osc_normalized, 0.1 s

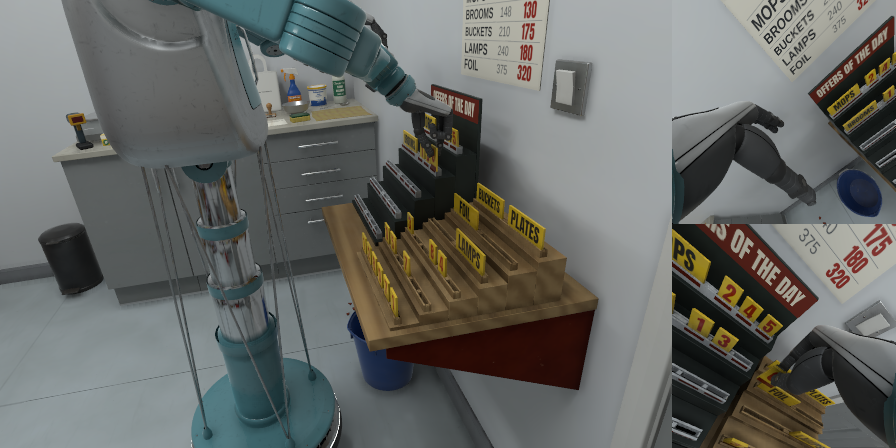R 490 -168 218, 8 -1 -100, 99 -10 8, 0, tips 15 39 125, 16 53 126, 6 44 66. L 432 221 398, 0 0 -100, -100 0 0, 96, tips 15 12 123, 21 -106 124, 4 -106 125. Base. Camera 164 -1015 479, 11 90 -42, 98 -16 -9

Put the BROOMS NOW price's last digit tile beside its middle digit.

[0.039, 0.086, 0.005, 0.000, 0.000, 0.000, 1.00, 0.000, 0.000, 0.000, 0.000, 0.000, 0.000, 0.000, 0.000, 0.000, 0.000, 0.000, 0.000, 0.000, 0.000, 0.000, -1.00, 0.000, 0.000, 0.000, 0.000, 0.000, 0.000, 0.000, 0.000, 0.000, 0.000, 0.000, 0.000]
